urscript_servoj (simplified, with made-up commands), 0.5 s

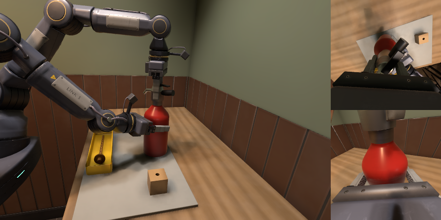R joints -62 74 -38 87 -6 -36 27, 589 242 128, 74 62 -26, 64 -77 0, 93. L joints -11 39 -10 55 -13 87 -6, 584 238 246, 0 0 -100, -15 -99 0, 47. Torso joints 554. Base. Camera 597 -402 412, 3 94 -33, 100 -1 6
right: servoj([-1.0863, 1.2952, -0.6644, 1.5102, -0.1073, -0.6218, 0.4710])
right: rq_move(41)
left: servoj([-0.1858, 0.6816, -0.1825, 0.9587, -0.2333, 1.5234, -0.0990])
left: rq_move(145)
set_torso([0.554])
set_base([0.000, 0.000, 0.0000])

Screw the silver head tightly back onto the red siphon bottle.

right: servoj([-1.0849, 1.2958, -0.6634, 1.5083, -0.1092, -0.6207, 0.4714])
right: rq_move(65)
left: servoj([-0.1857, 0.6849, -0.1821, 0.9625, -0.2329, 1.5162, -0.0970])
left: rq_move(169)
